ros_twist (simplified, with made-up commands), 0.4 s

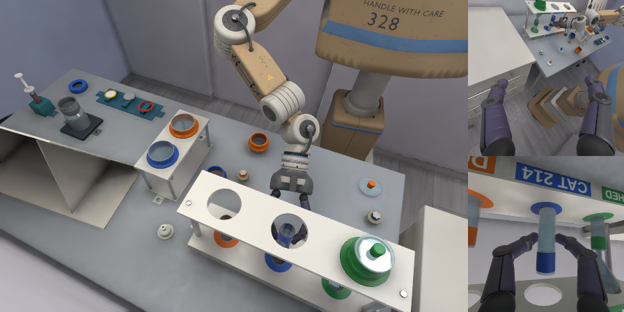R 620 -199 95, 82 7 -57, -8 100 0, 25, tips 0 -20 146, 0 22 146. L 273 339 358, 40 -68 -61, -63 -69 36, 126, tips 0 75 146, 0 -74 147. Base. Camera 859 -237 688, -57 -17 -80, -27 96 -2

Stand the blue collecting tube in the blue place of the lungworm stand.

right_twist: {linear: {x: 0.053, y: 0.002, z: -0.010}, angular: {x: 0.00, y: 0.00, z: -0.01}}
right_gripper: {position: 0.010}
right_thumb: {thumb_x: 0.000, thumb_y: 0.000, thumb_z: 0.000}
right_index: {index_x: 0.000, index_y: 0.000, index_z: 0.000}
left_twist: {linear: {x: 0.000, y: 0.001, z: 0.000}, angular: {x: 0.00, y: 0.00, z: 0.00}}
left_gripper: {position: 0.126}
left_thumb: {thumb_x: 0.000, thumb_y: 0.000, thumb_z: 0.000}
left_index: {index_x: 0.000, index_y: 0.000, index_z: 0.000}
cmd_vel: {linear: {x: 0.000, y: 0.000}, angular: {z: 0.000}}
